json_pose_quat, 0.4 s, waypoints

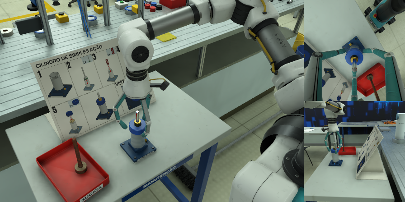R 479 -7 111, 0 0 -100, -30 95 0, 67, tips 0 -40 199, 34 20 199, -35 20 199. Camera -2 392 742, 55 -53 -64, -68 -74 2
{"arm": {"position": [0.479, -0.007, 0.111], "rotation": [0.001, 0.152, -0.988, 0.001], "gripper": 0.067, "thumb": [0.000, -0.040, 0.199], "index": [0.034, 0.020, 0.199], "middle": [-0.035, 0.020, 0.199]}}

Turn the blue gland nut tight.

{"arm": {"position": [0.478, -0.007, 0.180], "rotation": [0.001, 0.158, -0.987, -0.001], "gripper": 0.095, "thumb": [0.000, -0.054, 0.199], "index": [0.046, 0.027, 0.199], "middle": [-0.047, 0.027, 0.199]}}
